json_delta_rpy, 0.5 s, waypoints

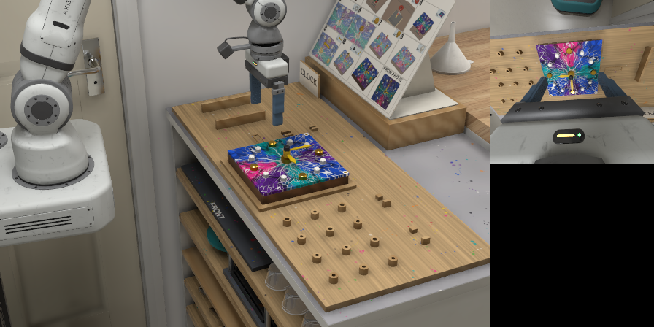R 509 -11 184, 0 0 -100, -16 99 0, 100. Base. Camera 115 -1494 952, 20 84 -51, 97 -24 -2

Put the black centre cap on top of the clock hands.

{"done": true}
